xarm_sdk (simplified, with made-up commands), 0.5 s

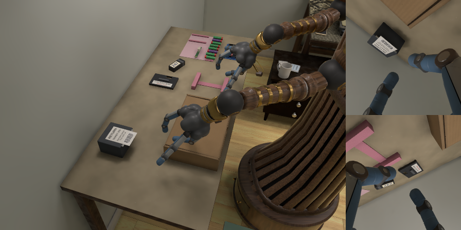R 449 -171 979, 60 -20 -77, 79 -2 62, 40, tips 0 -30 179, 146 0 157, 0 30 179, -146 0 157. L 703 241 991, 65 -20 -73, -68 28 -68, 30, tips 0 24 179, 145 0 158, 0 -25 179, -146 0 158. Base. Camera 692 925 1776, 0 -71 -71, -100 1 -1
right.set_servo_cartesian([449.2, -171.3, 979.1, 141.3, 8.4, 82.1])
right.set_gripper_position(174)
right.move_thumb(0.0, -29.9, 178.8)
right.move_index(145.9, 0.0, 157.4)
right.move_middle(0.0, 29.7, 178.9)
right.move_ring(-145.8, 0.1, 157.4)
left.set_servo_cartesian([702.6, 241.4, 990.8, -137.3, 2.5, -110.1])
left.set_gripper_position(130)
left.move_thumb(0.0, 24.5, 178.7)
left.move_index(145.3, -0.2, 158.2)
left.move_middle(0.1, -25.1, 178.9)
left.move_ring(-146.1, 0.0, 157.6)
base.move(0.0, 0.0, 0.0)

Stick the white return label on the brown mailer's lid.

right.set_servo_cartesian([445.0, -177.5, 983.7, 141.1, 7.4, 82.0])
right.move_thumb(0.0, -29.7, 179.3)
right.move_index(146.0, -0.5, 158.0)
right.move_middle(0.0, 30.0, 179.0)
right.move_ring(-146.0, 0.1, 157.2)
left.set_servo_cartesian([711.6, 237.1, 986.8, -137.2, 2.6, -110.1])
left.move_thumb(0.0, 24.4, 178.7)
left.move_index(147.3, -0.3, 156.9)
left.move_middle(0.1, -25.2, 178.3)
left.move_ring(-146.1, 0.0, 157.7)
base.move(0.1, 0.1, 0.0)
